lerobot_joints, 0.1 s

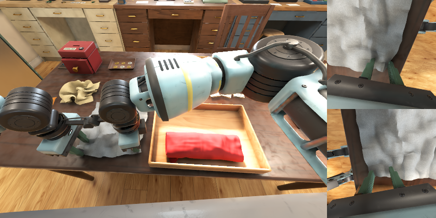R joints 128 0 -99 100 92 -79 1, 396 83 25, 0 1 -100, 99 14 0, 40. L joints 128 64 -103 133 85 -82 -27, 393 265 18, 0 0 -100, -99 10 0, 36. Torso joints 291. Base. Head -3 52. Camera 224 -4 425, 61 -3 -79, -5 -100 0
{"right_j1.pos": 128.4, "right_j2.pos": 0.0, "right_j3.pos": -99.4, "right_j4.pos": 99.8, "right_j5.pos": 92.4, "right_j6.pos": -79.5, "right_j7.pos": 1.0, "right_grip.pos": 37, "left_j1.pos": 128.3, "left_j2.pos": 63.9, "left_j3.pos": -102.8, "left_j4.pos": 132.8, "left_j5.pos": 84.8, "left_j6.pos": -82.1, "left_j7.pos": -26.6, "left_grip.pos": 32, "t1.pos": 291.4, "forward.pos": 0.0, "left.pos": 0.0, "turn_left.pos": 0.0, "pan.pos": -3.0, "tilt.pos": 52.0}

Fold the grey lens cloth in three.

{"right_j1.pos": 128.4, "right_j2.pos": 0.0, "right_j3.pos": -99.4, "right_j4.pos": 99.8, "right_j5.pos": 92.4, "right_j6.pos": -79.5, "right_j7.pos": 1.0, "right_grip.pos": 37, "left_j1.pos": 129.2, "left_j2.pos": 64.4, "left_j3.pos": -101.9, "left_j4.pos": 133.3, "left_j5.pos": 86.1, "left_j6.pos": -83.1, "left_j7.pos": -26.7, "left_grip.pos": 32, "t1.pos": 291.5, "forward.pos": 0.0, "left.pos": 0.0, "turn_left.pos": 0.0, "pan.pos": -2.9, "tilt.pos": 52.0}
